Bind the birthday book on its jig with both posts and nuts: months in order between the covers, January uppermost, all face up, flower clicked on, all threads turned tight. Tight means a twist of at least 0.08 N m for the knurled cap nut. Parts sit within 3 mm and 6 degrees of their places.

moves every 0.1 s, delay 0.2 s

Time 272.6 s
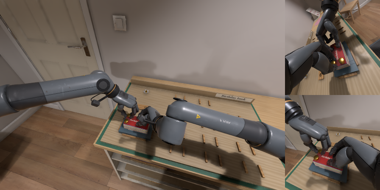C543 R497617335441579516526500597014t517532624i525562624m506563625r487540566e607581283 L484617344500600500400500505011t517469624i525442625m506441625r487460561e392554292

L501499500499523500500
Rm500501502 Lr500499498
hold
hold
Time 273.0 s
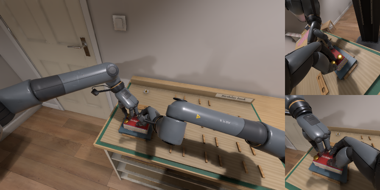C543 R497617335441579516526500597014t517532624i525562624m506562624r487540566e607581282 L484617343500600500416500555011t517469624i525442625m506441625r487459558e401558300

hold
hold
hold
L500499500500503500500t500493498i500503499m500503499
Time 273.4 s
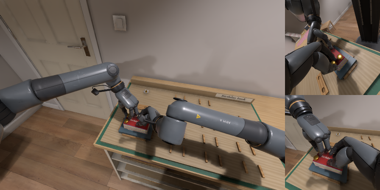C543 R498617335441579516526500597014t517532624i525562624m506562624r487540566e607581282 L484617343500600500416500555011t517469624i525442625m506441625r487458556e402558301

Rm500503501 L500499500500505500500t500499500i500501500m500501500
L500500500500506500500t500501500i500499500m500499500
L500500500500502500500t500502500i500498500m500498500
L500500500500485500500t500502500i500498500m500497500
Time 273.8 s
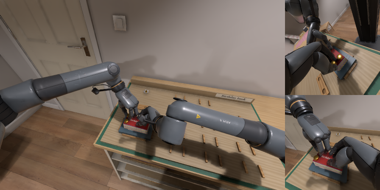C543 R498617335441579516526500597014t517532624i525562624m506562625r487540566e607581282 L484617343500600500418500558012t517470624i525441625m506441625r487458556e403559301

Rm500503502 L500500500500467501500t500502500i500497500m500497500e477491482
L500500500500459501500t500503500i500497500m500497500
L500500500501457500500
L500502500501457500500t499500500i500497500m500497500r500501504
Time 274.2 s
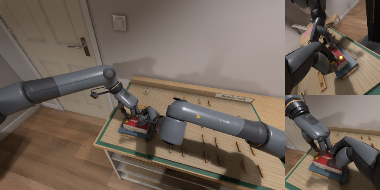C543 R497617335441579516526500597014t517532624i525562624m506562624r487540566e607581282 L484617343499600500408499539018t517473624i525439625m506438625r487458556e398557298

L500501500500457500500t499494500i500504500m500504500r500502510
Re499501500 L500501499500458500500t500493500i499506500m500506500e487500483
L501500499501460499500t500493500
L501500500501472499500t500498500i500502500
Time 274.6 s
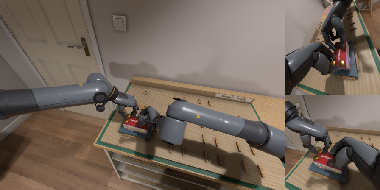C543 R497617335441579516526500597014t517532624i525562624m506562625r487540566e607581282 L484617344499600500405499469018t517472624i525438625m506437625r487460563e390552289

L501500501501485499500t501493498i500503499m500502498
Rm500502501 L500501501500491500500t502488496i500505498m500505497r500500498
Lr500500497
L500500500500512501500
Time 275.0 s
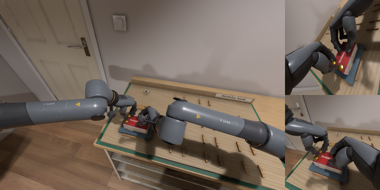C543 R498617335441579516526500597014t517532624i525562624m506562625r487540566e607581283 L485617344500600500421500438014t516470624i525441625m506440625r487460566e387555285

L500500500500530501500r500500497
L499500501500539500500r500500497
L500500501500541499500t501489497i500506498m500506498
L500500501500542499500t501487496i499507497m500506497r500500497
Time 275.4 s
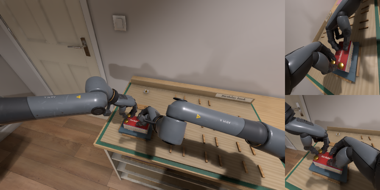C543 R497617335441579516526500597014t517532624i525562624m506562625r487540566e607581283 L484617343499600500409499459012t517468623i525440625m506440625r487460563e388553287

L500499500499544500500
Rm500502501 L501499500499545500500r500499497
L501499501500544500500t500488497i500506498m500505498
L501499501500533500500t500495498i500503499m500502499r500500499
